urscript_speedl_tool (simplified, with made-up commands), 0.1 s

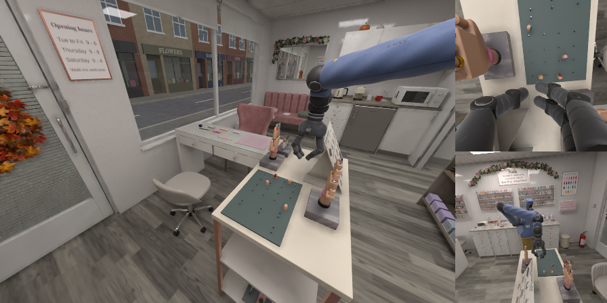R 371 361 636, 0 100 0, -73 0 68, 11, tips 0 -17 175, 15 17 177, -15 16 177. Camera 1413, 0 47 88, 100 0 0

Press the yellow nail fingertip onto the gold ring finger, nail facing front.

speedl(in_tool([-0.039, 0.089, 0.213, -0.02, 0.03, -0.29]), a=5)
rq_move(221)
set_thumb([0.000, 0.000, 0.000])
set_index([0.000, 0.000, 0.000])
set_middle([0.000, 0.000, 0.000])
